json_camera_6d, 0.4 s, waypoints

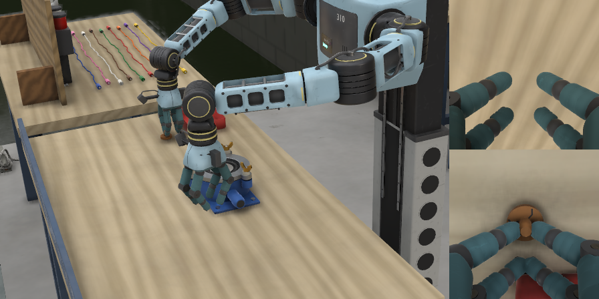R -155 -59 2217, 6 90 43, -33 -38 86, 6, tips 19 -9 130, 19 13 131, -19 6 130, -19 -4 131. L -35 102 1569, 6 90 43, 78 -31 54, 20, tips 19 18 131, 19 -18 131, -19 -18 131, -19 17 131. Base. Camera 907, -6 -90 -42
{"right": {"position": [-0.155, -0.059, 2.217], "rotation": [-0.942, 0.194, -0.272, -0.328, -0.384, 0.863], "gripper": 0.006, "thumb": [0.019, -0.009, 0.130], "index": [0.019, 0.013, 0.131], "middle": [-0.019, 0.006, 0.130], "ring": [-0.019, -0.004, 0.131]}, "left": {"position": [-0.035, 0.102, 1.569], "rotation": [-0.617, -0.301, 0.727, 0.784, -0.310, 0.537], "gripper": 0.020, "thumb": [0.019, 0.018, 0.131], "index": [0.019, -0.018, 0.131], "middle": [-0.019, -0.018, 0.131], "ring": [-0.019, 0.017, 0.131]}, "base": [0.000, 0.000, 0.000]}

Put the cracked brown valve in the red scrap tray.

{"right": {"position": [-0.138, -0.105, 2.218], "rotation": [-0.938, 0.197, -0.285, -0.342, -0.381, 0.859], "gripper": 0.000, "thumb": [0.019, 0.002, 0.125], "index": [0.019, -0.006, 0.122], "middle": [-0.019, -0.010, 0.121], "ring": [-0.019, 0.013, 0.120]}, "left": {"position": [-0.035, 0.102, 1.568], "rotation": [-0.608, -0.302, 0.735, 0.792, -0.306, 0.529], "gripper": 0.020, "thumb": [0.019, 0.019, 0.131], "index": [0.019, -0.019, 0.131], "middle": [-0.019, -0.017, 0.130], "ring": [-0.019, 0.017, 0.131]}, "base": [0.000, 0.000, 0.000]}
